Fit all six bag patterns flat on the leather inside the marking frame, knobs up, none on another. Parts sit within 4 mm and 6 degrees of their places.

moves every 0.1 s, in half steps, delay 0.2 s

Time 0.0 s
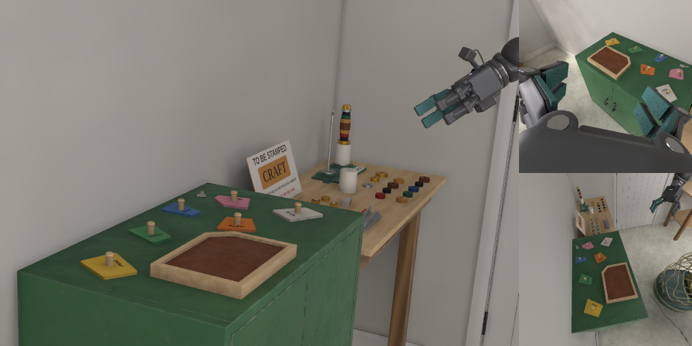C515 R590570651419553475489527596112e745505703

hold
B502500505
B509500517
B517500534
R489504502 B524501549
B529502560
B532502565
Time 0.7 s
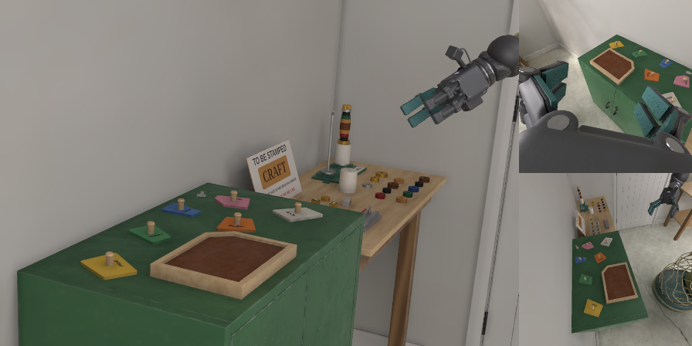C515 R580570647420552470482527595112e735505709

B534502567
R499500498 B533502565
B529502558
B523501547
B516501531
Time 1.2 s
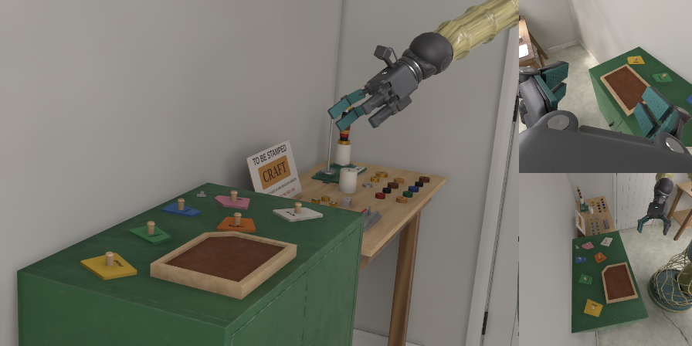C515 R544570629430553451460527587112e681505726

R508496499 B508500515
R507496503
hold
hold
hold
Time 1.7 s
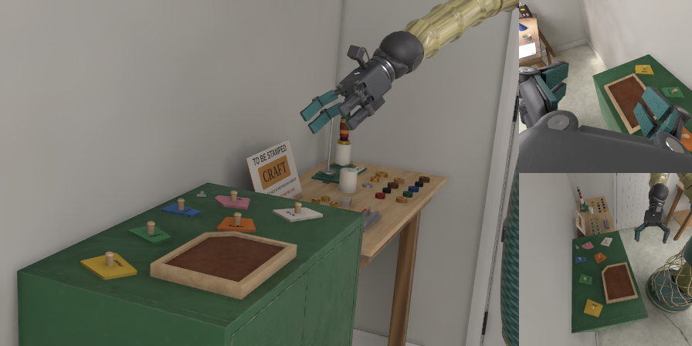C515 R535570622434553446453527584112e658505730

hold
hold
E499501
E487514
E462541
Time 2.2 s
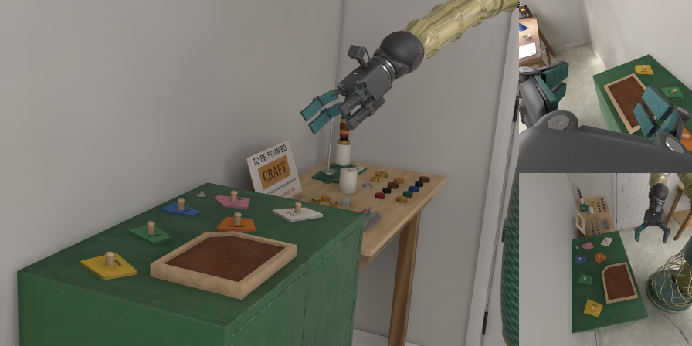C515 R535570622434553446453527584112e658505730

E434572
E416591
E416590
E437567
hold
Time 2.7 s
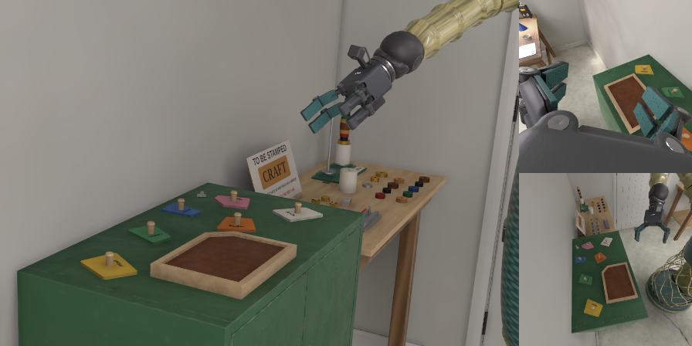C515 R535570622434553446453527584112e658505730

hold
hold
hold
hold
hold
R498500501500500500497
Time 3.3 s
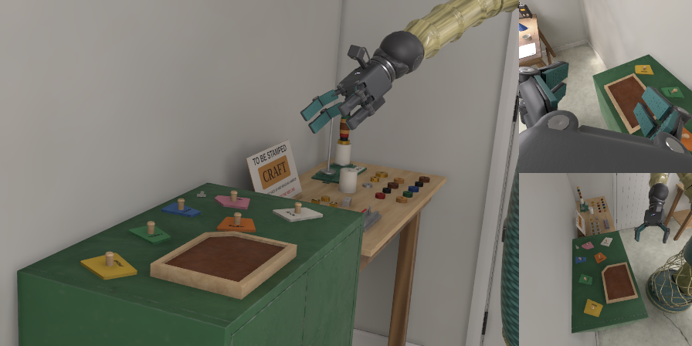C515 R535570622434553446453527584112e658505730

R485502510503506498500e491504501
R467502523505512497494e481504501
R444504539509520496500e470486489
R428508555513528494493e463466475
R422508559514532493500e454458466
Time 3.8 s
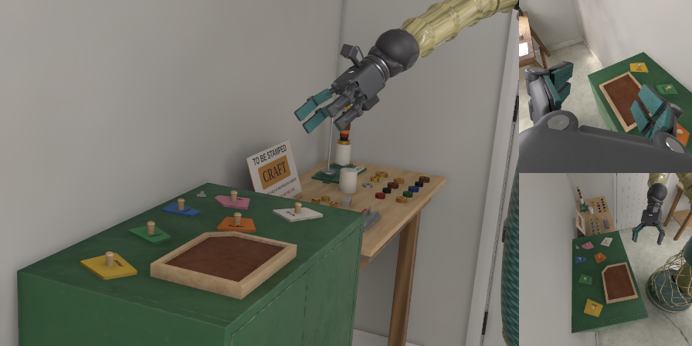C515 R530571626432555452459526587103e656506730

R420506560514532493494
R418506561514532493500
R418508564515534494493
R418506564517534493500
R420506563517534493494
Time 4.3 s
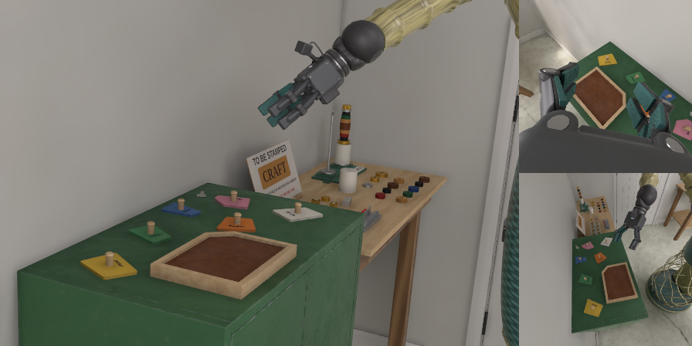C515 R509573642427565479487516598086e644496722

R421506562514534493500
R424506560514532493500
R440504547511524495500
R458504531508516497500
R480500516504510499500
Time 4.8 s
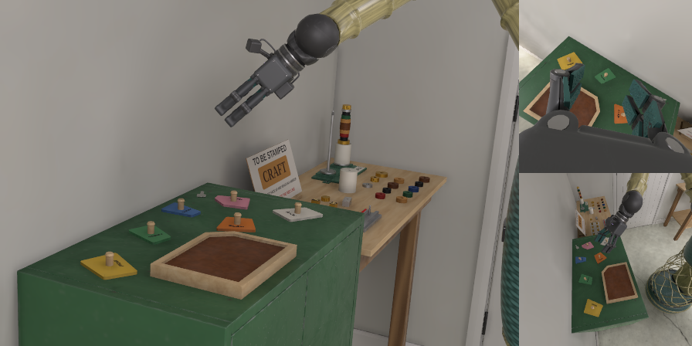C515 R488575659430571509516503599075e626488709

R496498505503504501497
hold
hold
hold
hold
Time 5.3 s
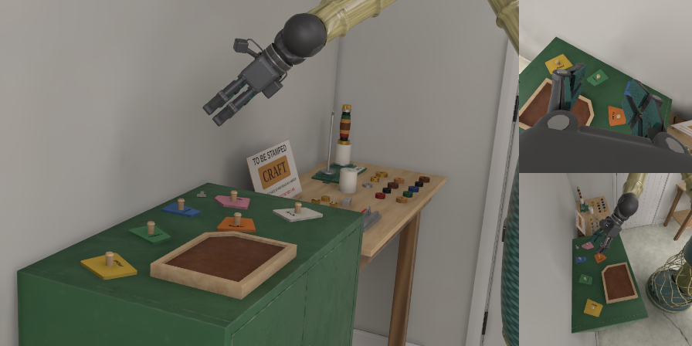C515 R484575662431571515522500598073e621486705

R504510517500496500500
R509522538500490500500
R514538563500482500500
R520550581500476500500
R523554589498474501500
R523552589499474503500
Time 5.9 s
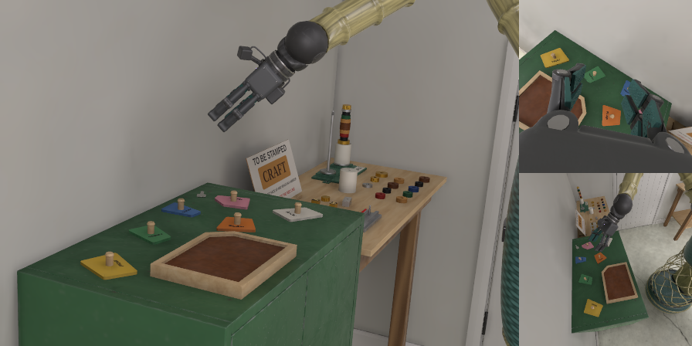C515 R486581671430571509512500599072e625491712

R523552586501474502500
R523554586500474500500
R523556589500474500500e555598569
R522554592500474500500
R522554592500472500500
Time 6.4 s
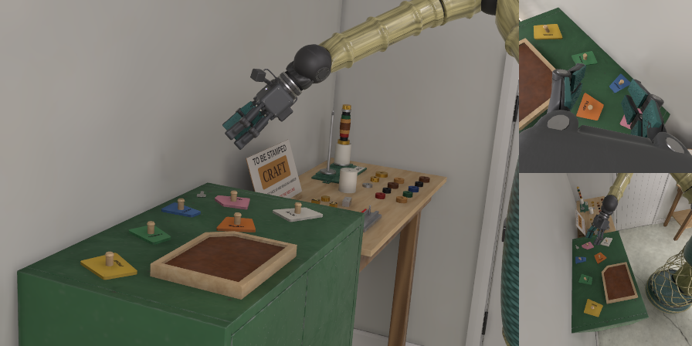C515 R492596696429570491488500599072e639509730

R523554589501472502500
R521554587501474502500
R521554587501474502500
R521552587501474502500
R521552583501474502500
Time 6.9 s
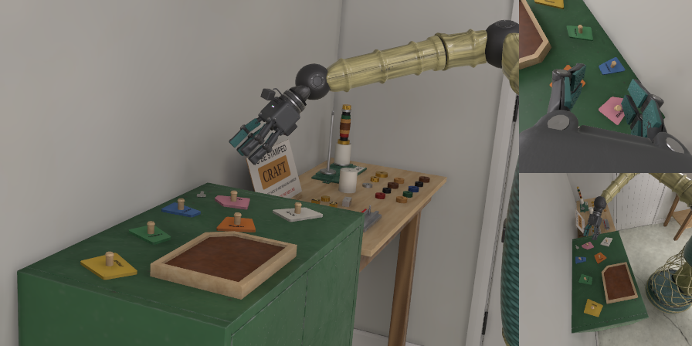C515 R498609718433570476466500594072e653542746

R516538565501480502500
R510526542500486500500
R505512518
R501504504
hold
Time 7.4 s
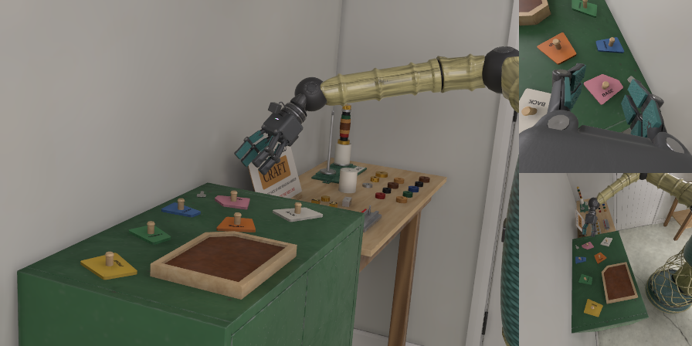C515 R503622738439569462447500585073e656558750

hold
hold
hold
R501498497
R499496496
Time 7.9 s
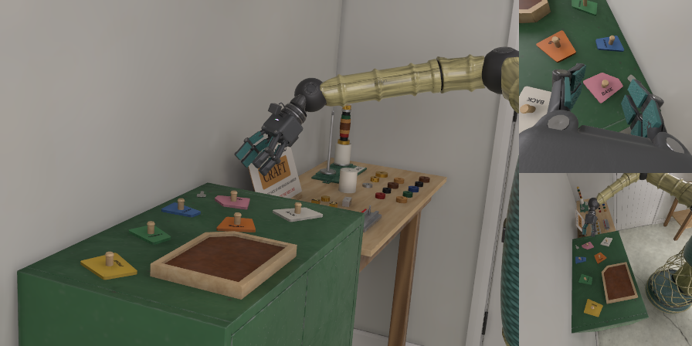C515 R503622739439569462447500585072e656558750

R499496496
hold
hold
R489512495500498500489
R475526493500498500467
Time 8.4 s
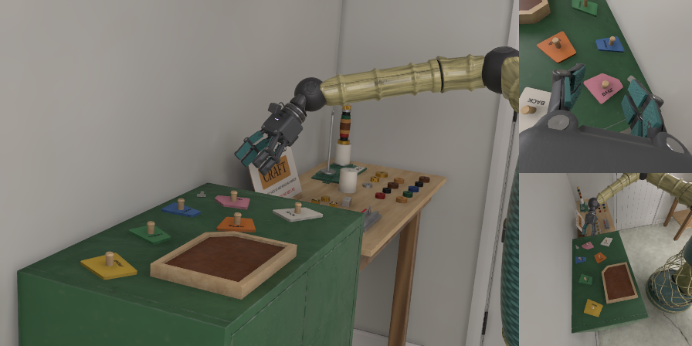C515 R503622738439569462447500585072e656558750

R463544489
R460556484
R463552482499500503500
R471542483
R481530486
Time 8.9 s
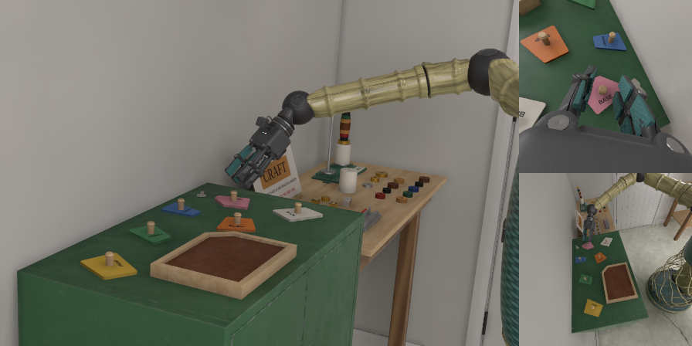C515 R495632736439569461446500584040e647560750

R486520487
R493510493
hold
hold
R501498497
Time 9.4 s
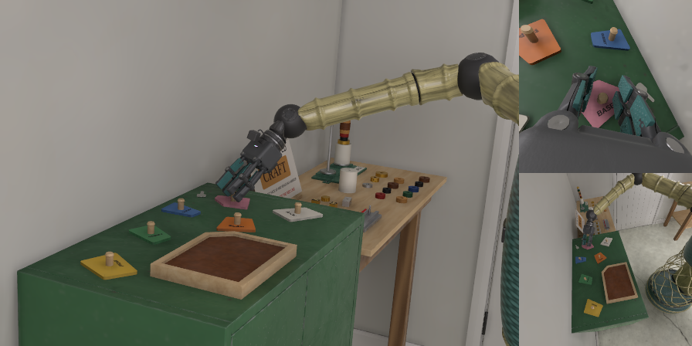C515 R491638733439569461447500584040e641562749

R499500498500500500461
hold
hold
R501498497
hold
hold
